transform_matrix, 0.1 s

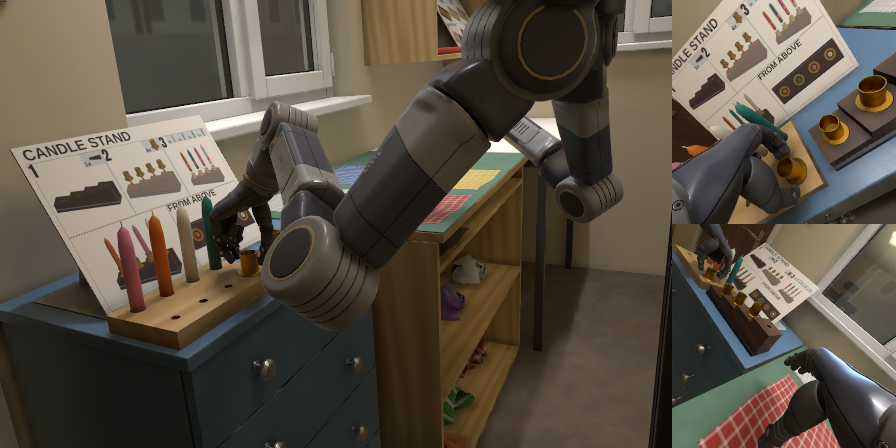R 437 -330 842, 27 14 -95, 84 45 31, 96, tips 15 -12 123, 21 106 124, 4 106 125, -13 107 122, -28 104 102. L 535 119 820, 0 0 -100, -100 -1 0, 46, tips 15 -17 124, 24 -78 126, 6 -77 125, -10 -40 66, -22 -39 60. Base. Camera -28 791 1121, 48 -83 -29, -87 -48 -8
right matrix: -0.473 0.839 0.269 0.437 0.881 0.450 0.144 -0.330 0.000 0.306 -0.952 0.842; gripper: 0.096; thumb: 0.015 -0.012 0.123; index: 0.021 0.106 0.124; middle: 0.004 0.106 0.125; ring: -0.013 0.107 0.122; little: -0.028 0.104 0.102
left matrix: 0.006 -1.000 -0.002 0.535 -1.000 -0.006 0.005 0.119 -0.005 0.002 -1.000 0.820; gripper: 0.046; thumb: 0.015 -0.017 0.124; index: 0.024 -0.078 0.126; middle: 0.006 -0.077 0.125; ring: -0.010 -0.040 0.066; little: -0.022 -0.039 0.060
base: 0.000 0.000 0.000

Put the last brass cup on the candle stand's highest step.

right matrix: -0.473 0.839 0.269 0.437 0.881 0.450 0.144 -0.330 -0.001 0.305 -0.952 0.842
left matrix: 0.007 -1.000 -0.002 0.535 -1.000 -0.007 0.005 0.119 -0.005 0.001 -1.000 0.815; index: 0.024 -0.078 0.125; ring: -0.010 -0.040 0.065; little: -0.021 -0.039 0.059
